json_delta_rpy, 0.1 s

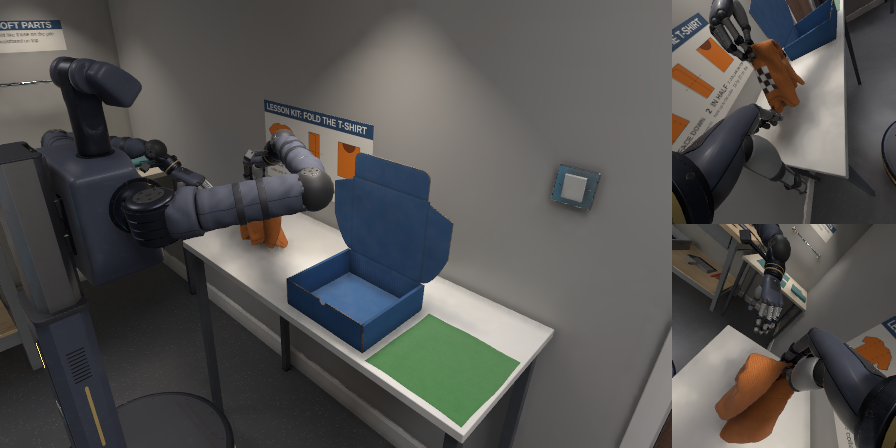R 476 13 1032, 0 20 -98, 0 98 20, 0, tips 8 50 120, 18 57 126, 2 60 128, -12 49 122, -27 51 109. L 386 210 933, 8 -15 -99, -53 83 -16, 96, tips 15 12 123, 21 -106 124, 4 -106 125, -12 -107 122, -28 -101 104. Base. Camera -269 -1077 1549, 64 63 -44, 70 -71 1

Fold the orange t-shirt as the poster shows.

{}
